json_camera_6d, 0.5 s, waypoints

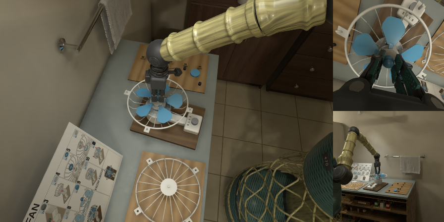R -34 -66 905, -5 51 86, -5 86 -51, 27. Base. Camera 939, 4 -50 -86
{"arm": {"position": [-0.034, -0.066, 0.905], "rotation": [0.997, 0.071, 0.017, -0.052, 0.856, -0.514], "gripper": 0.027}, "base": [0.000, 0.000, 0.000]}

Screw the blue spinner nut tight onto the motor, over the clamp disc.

{"arm": {"position": [-0.034, -0.066, 0.905], "rotation": [0.951, 0.284, -0.119, -0.304, 0.812, -0.498], "gripper": 0.042}, "base": [0.000, 0.000, 0.000]}
